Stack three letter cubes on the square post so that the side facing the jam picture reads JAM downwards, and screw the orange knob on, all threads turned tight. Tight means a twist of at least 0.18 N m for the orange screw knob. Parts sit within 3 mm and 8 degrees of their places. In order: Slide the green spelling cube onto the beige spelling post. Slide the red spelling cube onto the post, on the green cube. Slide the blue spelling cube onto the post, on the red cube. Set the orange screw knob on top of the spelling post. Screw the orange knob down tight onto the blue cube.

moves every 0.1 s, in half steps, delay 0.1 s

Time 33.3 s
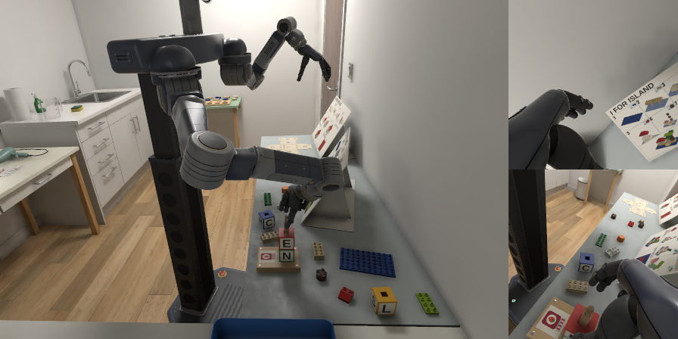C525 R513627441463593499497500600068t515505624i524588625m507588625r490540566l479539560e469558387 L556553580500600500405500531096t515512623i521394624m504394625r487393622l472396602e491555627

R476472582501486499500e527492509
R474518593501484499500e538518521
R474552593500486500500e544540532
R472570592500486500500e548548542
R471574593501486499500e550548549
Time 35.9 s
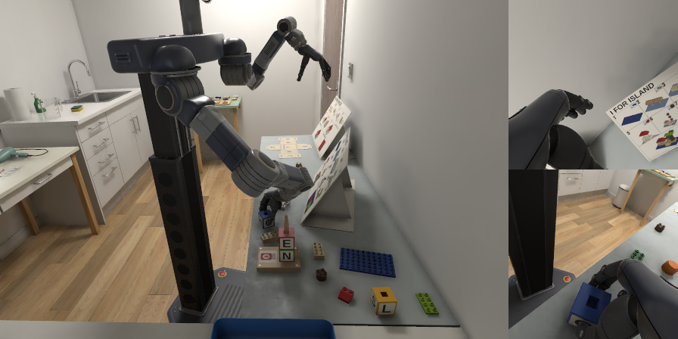C525 R500664491468594488466500594051t515515624i524580625m506580625r490540566l478539559e492581416 L556553580500600500405500531096t515512623i521394624m504394625r487393622l472396602e491555627

Rt503533491i499485497m500487496r500500497
Rt503533490i499483497m499485496r500500497
Rt503533490i498481496m499483495r500500497l501500498
Ri498481496m499482495r500500497l500500498
Rt503532490i498482496m500483495r500500497l500500498
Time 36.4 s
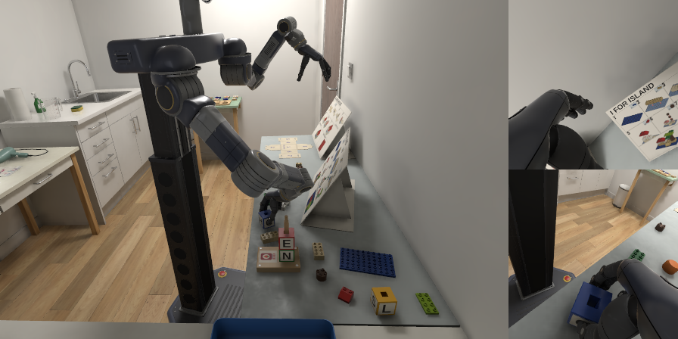C525 R500664491468594488466500594042t515520624i524577625m506577625r490540563l479540557e492581416 L556553580500600500405500531096t515512623i521394624m504394625r487393622l472396602e491555627

R499494499t502530491i499484497m500485496r500500497l500500498
R499484499t502527492i499485497m500487496l500501498
R499470499t502525493i499486497m499488497r500501497l500501498
R496456499t502524494i499487498l500501498
R496454499t502523494i499488498m500489497r500501498l500501498e508474486
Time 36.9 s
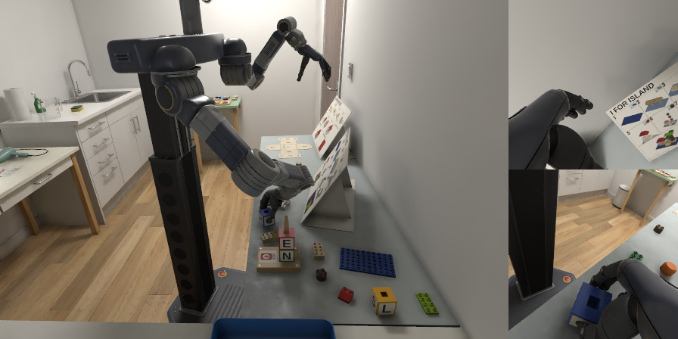C525 R500661491468594488466500594042t515519624i524576625m506577625r490541559l478541553e492580415 L556553580500600500405500531096t515512623i521394624m504394625r487393622l472396602e491555627

R499464499t502523495r500501498
R499478499
Rr500501499
hold
hold
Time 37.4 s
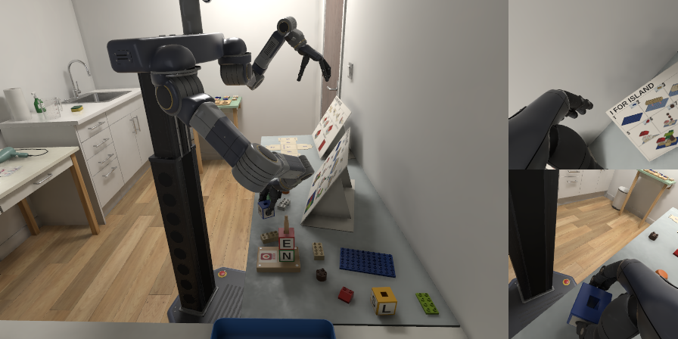C525 R500653491468594488466500594043t515519624i524576625m507577625r490542556l478542551e493576412 L556553580500600500405500531096t515512623i521394624m504394625r487393622l472396602e491555627

R499488499500496500500t502524494r499501500
R500476497500490500500
R502460489500478500500
R503444476500468500500t502526493i499487497m499488497
R510432454500460500500i499486497e528452496
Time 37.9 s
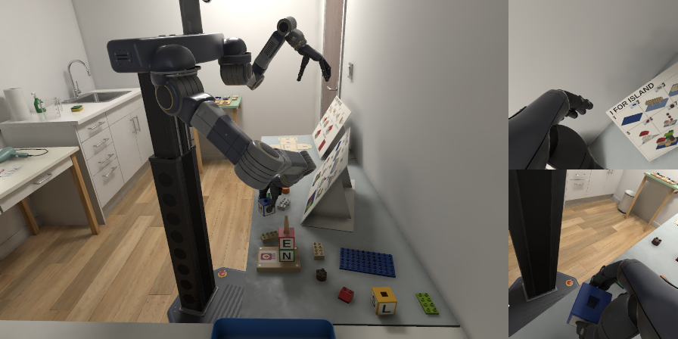C525 R500647489470594485455500589043t515519624i524576625m507577625r489543556l478542551e496571413 L556553580500600500405500531096t515512623i521394624m504394625r487393622l472396602e491555627

R514426434499452501500e527442492
R518424421499448501500t502527493e521442492
R519424417499448501500e515442489
R519428414499446501500e512442490
R521432413499446501500e508442488
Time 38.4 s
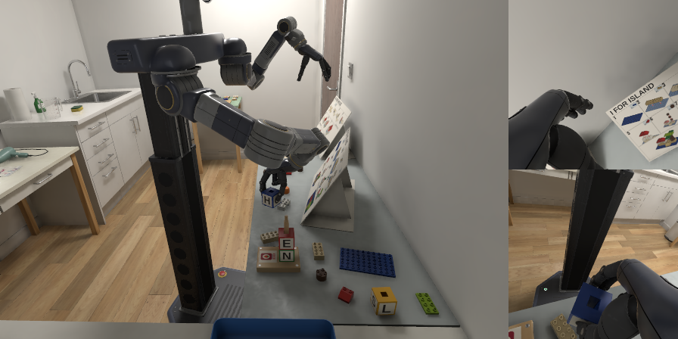C525 R505629472479594474423500564042t515519624i524576625m506577625r489543556l478542551e501558410 L556553580500600500405500531096t515512623i521394624m504394625r487393622l472396602e491555627

R522448406499446501500e502442486
R522470403499446501500t503526493i498487498e502434489
R519488411499454501500e500448492
R516500427499464501500e497472494
R511504450500476500500e497478494
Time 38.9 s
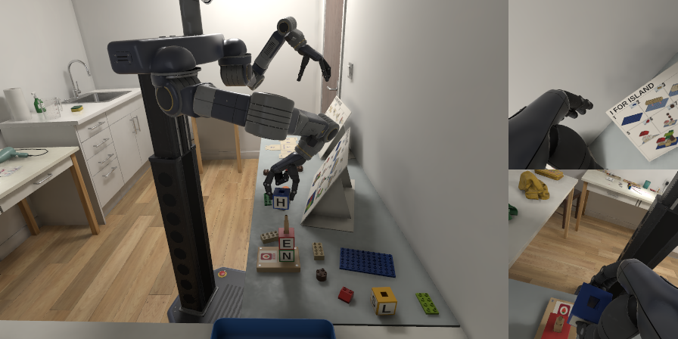C525 R512617448493594467402500520042t515519624i523577625m506577625r489543556l478542551e501543406 L556553580500600500405500531096t515512623i521394624m504394625r487393622l472396602e491555627

R503504470499486499500e501482501
R499502486e501490501
Rt501525494
R497500500500500500500
hold
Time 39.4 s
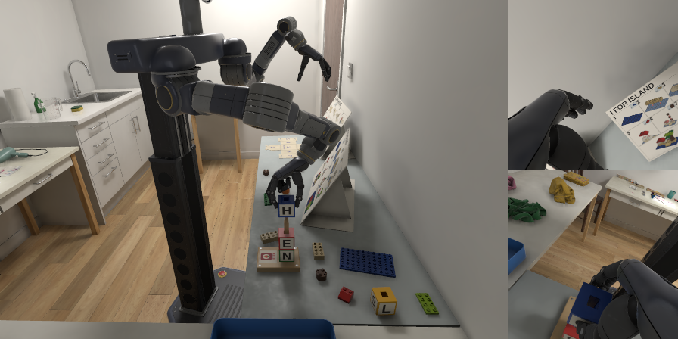C525 R514618440497594465400500508042t515519624i523577625m506577625r489543556l478542551e501539406 L556553580500600500405500531096t515512623i521394624m504394625r487393622l472396602e491555627

R497500500
R497510500
R497522500500498500500
R496530499
R497534497
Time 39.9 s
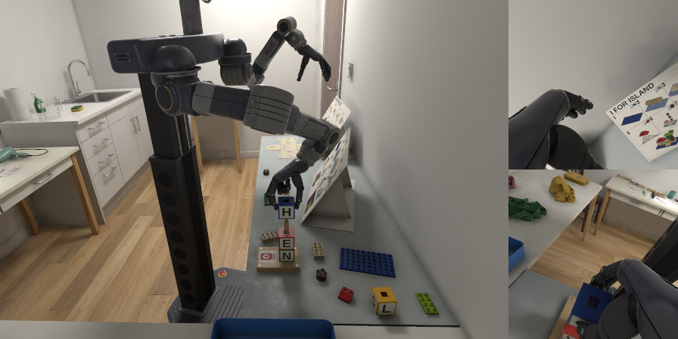C525 R514620440497594465400500507043t515519624i523576625m506577625r489543556l478542551e501541406 L556553580500600500405500531096t515512623i521394624m504394625r487393622l472396602e491555627

R499536499
R497536500
R496538499e506522511
R496540499e506520511
R497532500e505518510
